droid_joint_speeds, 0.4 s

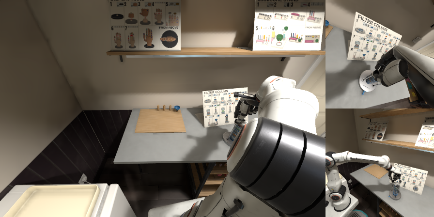R joints 52 -1 101 2 52 -40, 456 -408 1121, 0 -2 -100, 83 -55 1, 15, tips 21 48 177, 34 84 178, 9 85 178, -14 57 94, -30 55 85. Torso joints 469. Base. Camera 27 140 1553, 81 -14 -57, -17 -99 0

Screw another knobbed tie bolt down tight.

[-0.21, -0.07, 0.11, -0.73, -0.17, 1.35, 0.89, 0.000, 0.000, 0.000, 0.000, 0.000, 0.000, 0.000, 0.000, 0.000, 0.000, 0.000, 0.000, 0.000, 0.000, 0.000, 0.000, 0.000, 0.000, 0.000]
